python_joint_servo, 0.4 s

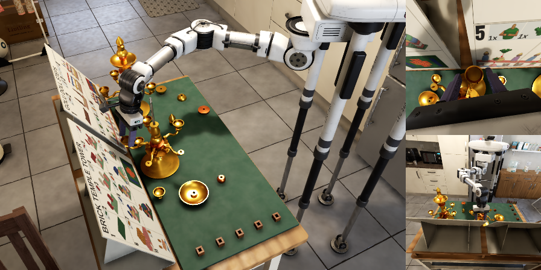R joints 17 96 -92 75 -90 76 23, 857 256 172, 21 16 -97, 59 -81 0, 56. Torso joints 672. Base. Camera 577 1128 1058, 1 -71 -71, -100 -1 -1
arm.servo_j([0.288, 1.669, -1.602, 1.316, -1.569, 1.322, 0.408])
arm.gripper.move(0.056)
torso.move(0.672)
base.move(0.000, 0.000, 0.000)

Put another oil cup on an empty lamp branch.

arm.servo_j([0.340, 1.755, -1.485, 1.357, -1.503, 1.394, 0.308])
arm.gripper.move(0.060)
torso.move(0.671)
